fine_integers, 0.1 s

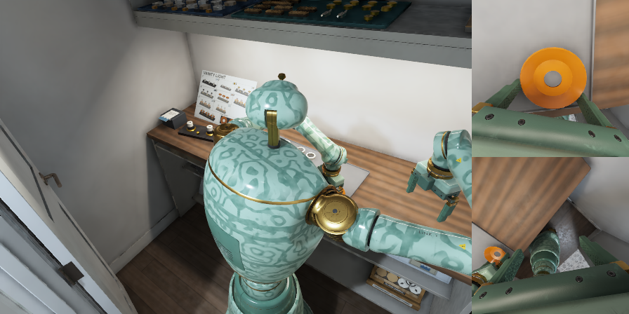R 370 -336 1087, -2 0 -100, -39 -92 1, 110. L 377 -2 866, 0 2 -100, -21 -98 -1, 108. Base. Camera -362 -483 1772, 42 66 -63, 79 -60 -10
37020,-33564,108714,30732,-6258,-285,11000,37702,-165,86635,-31086,3356,102,10763,0,0,0

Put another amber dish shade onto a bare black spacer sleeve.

37028,-33554,108714,30732,-6259,-286,11000,37745,-180,87191,-31086,3359,98,9809,-2,-10,0
